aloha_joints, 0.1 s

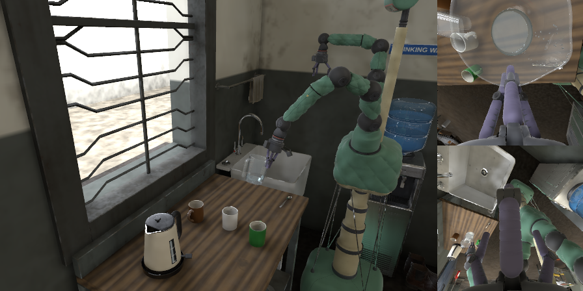R joints -3 5 -12 98 -20 91 33, 408 -304 659, 0 0 -100, -50 -87 1, 102. L joints 30 9 36 90 -55 26 28, 476 478 260, 20 22 -95, 26 -95 -17, 8. Torso joints 457. Camera 23 1877 940, 44 -82 -36, -88 -48 1
[0.531, 0.154, 0.633, 1.579, -0.958, 0.460, 0.489, 0.07, -0.054, 0.086, -0.217, 1.702, -0.353, 1.590, 0.573, 1.00, 0.457]

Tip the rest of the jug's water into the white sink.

[0.405, 0.166, 0.672, 1.587, -1.016, 0.474, 0.594, 0.00, -0.053, 0.086, -0.217, 1.703, -0.352, 1.590, 0.572, 1.00, 0.457]
